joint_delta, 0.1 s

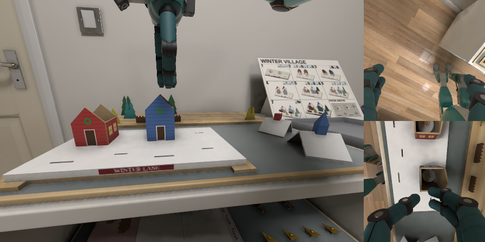R joints 127 78 -70 132 110 -93 108, 383 -167 146, 7 -3 -100, 91 -41 8, 13, tips 0 -16 145, 12 14 146, -12 14 146. L joints 130 96 -72 115 -64 104 -38, 423 304 210, 0 0 -100, 0 -100 0, 126, tips 0 75 145, 12 -74 147, -12 -74 147. Torso joints 355. Base. Head -34 14. Camera 168 -52 126, 80 -55 -25, -57 -82 0

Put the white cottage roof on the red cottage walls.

R453633527538527506352501t500500500i500500500m500501501 L500500500501500500501500 B500500500
